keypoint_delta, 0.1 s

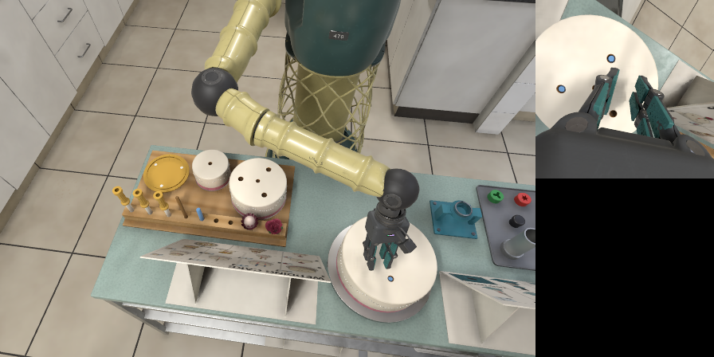R 274 834 293, 3 95 -30, -100 0 -10, 30. Camera 991, 0 84 54, 100 1 0

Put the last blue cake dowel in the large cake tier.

R466501540498500501498501505
